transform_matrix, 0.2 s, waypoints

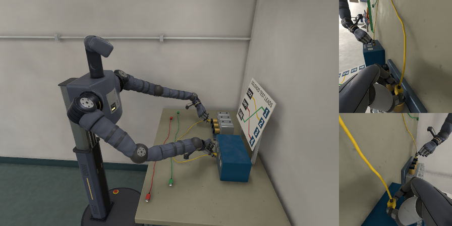R 702 33 59, 75 11 -66, -22 97 -9, 5, tips 20 33 124, 17 61 125, 7 45 63, -10 43 56, -22 41 51. L 671 457 57, 76 0 -65, 8 99 9, 4, tips 19 -35 124, 16 -63 125, 7 -45 63, -10 -43 56, -22 -41 51. Base. Camera 592 -987 856, -14 88 -46, 99 16 0
right matrix: -0.628 -0.217 0.748 0.702 -0.208 0.972 0.107 0.033 -0.750 -0.088 -0.656 0.059; gripper: 0.005; thumb: 0.020 0.033 0.124; index: 0.017 0.061 0.125; middle: 0.007 0.045 0.063; ring: -0.010 0.043 0.056; little: -0.022 0.041 0.051
left matrix: -0.646 0.079 0.760 0.671 0.120 0.993 0.000 0.457 -0.754 0.091 -0.650 0.057; gripper: 0.004; thumb: 0.019 -0.035 0.124; index: 0.016 -0.063 0.125; middle: 0.007 -0.045 0.063; ring: -0.010 -0.043 0.056; little: -0.022 -0.041 0.051
base: 0.000 0.000 0.000

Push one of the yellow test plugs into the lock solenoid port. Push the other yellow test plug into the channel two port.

right matrix: -0.621 -0.233 0.748 0.718 -0.233 0.966 0.108 0.029 -0.748 -0.107 -0.655 0.057; gripper: 0.000; thumb: 0.018 0.061 0.112; index: 0.021 0.032 0.111; middle: 0.007 0.045 0.062; little: -0.021 0.041 0.052
left matrix: -0.641 0.096 0.761 0.685 0.150 0.989 0.002 0.461 -0.752 0.115 -0.648 0.056; gripper: 0.000; thumb: 0.019 -0.062 0.112; index: 0.021 -0.032 0.111; ring: -0.011 -0.043 0.056; little: -0.021 -0.041 0.052
